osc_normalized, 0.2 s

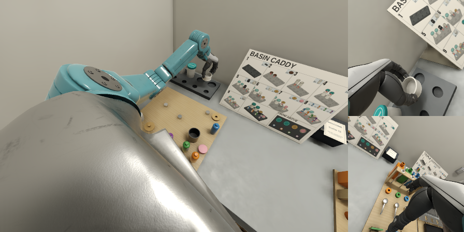R 461 -371 201, 1 -1 -100, 100 0 1, 96, tips 15 -12 123, 21 106 124, 4 106 125. L 603 434 116, -1 0 -100, -100 1 1, 47, tips 15 -15 124, 22 -77 125, 4 -76 125. Base. Camera 106 59 539, 32 47 -82, 83 -56 0

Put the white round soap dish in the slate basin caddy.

[0.000, 0.000, 0.000, 0.000, 0.000, 0.000, -1.00, 0.000, 0.000, 0.000, 0.000, 0.000, 0.000, 0.000, 0.000, 0.000, 0.197, -0.060, -0.140, 0.000, 0.000, 0.000, 0.33, 0.000, 0.000, 0.000, 0.000, 0.000, 0.000, 0.000, 0.000, 0.000, 0.000, 0.000, 0.000]
